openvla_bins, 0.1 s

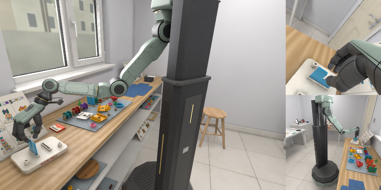R -542 203 744, -9 96 26, -55 18 -82, 18, tips 19 37 148, 31 74 149, 8 75 150, -13 50 73. Base. Camera 595, 4 -94 -35

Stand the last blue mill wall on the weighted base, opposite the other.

130 121 137 129 127 128 47 128 128 128 128 128 128 128 128 128 128 128 129 128 128 128
